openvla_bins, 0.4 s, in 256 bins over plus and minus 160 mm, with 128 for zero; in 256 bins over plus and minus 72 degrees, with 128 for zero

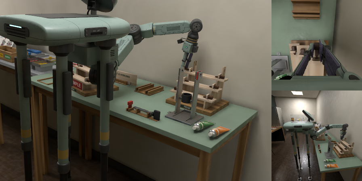R 289 -150 1814, -22 88 42, 62 -21 75, 15. Base. Camera 594, 6 -95 -31

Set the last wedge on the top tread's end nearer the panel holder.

135 133 124 128 128 128 54 128 128 128
